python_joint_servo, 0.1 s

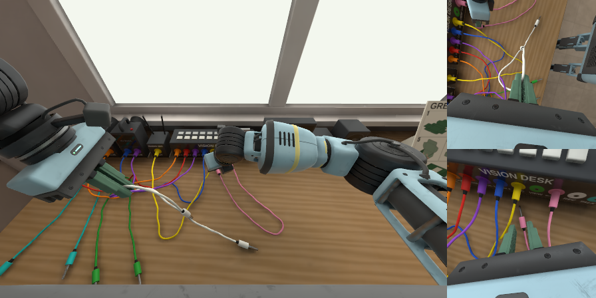R joints 103 16 -89 98 56 -76 61, 535 18 58, 39 17 -91, 40 -92 0, 23. L joints 139 65 -91 136 117 -78 -18, 335 188 246, 0 -34 -94, -100 0 -1, 4. Torso joints 415. Base. Head 0 46. Camera 190 0 503, 70 0 -72, 0 -100 0
right.servo_j([1.805, 0.286, -1.555, 1.714, 0.978, -1.332, 1.067])
right.gripper.move(0.023)
left.servo_j([2.427, 1.131, -1.581, 2.375, 2.051, -1.355, -0.316])
left.gripper.move(0.004)
torso.move(0.415)
base.move(0.000, 0.000, 0.000)
head.move(0.000, 0.798)

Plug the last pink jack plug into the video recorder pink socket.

right.servo_j([1.763, 0.269, -1.572, 1.655, 0.944, -1.291, 1.053])
left.gripper.move(0.000)
